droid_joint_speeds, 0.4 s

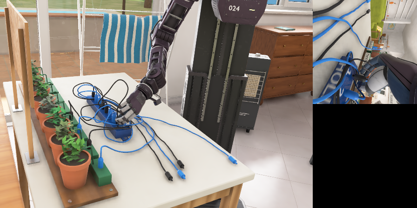R joints -35 18 6 104 -47 -34 20, 278 -393 60, 12 -76 -64, 99 12 4, 19, tips 13 24 104, 20 55 105, 6 55 105, -8 34 55, -18 33 50. Torso joints 817. Base. Camera 1209 -298 536, -92 3 -40, -1 100 9

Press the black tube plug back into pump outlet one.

[-0.07, 0.37, 0.02, 0.24, 1.05, -0.29, -0.07, 0.76, 0.000, 0.000, 0.000, 0.000, 0.000, 0.000, 0.000, 0.000, 0.000, 0.000, 0.000, 0.000, 0.000, 0.000, 0.000, 0.000, 0.000, 0.000, 0.000]
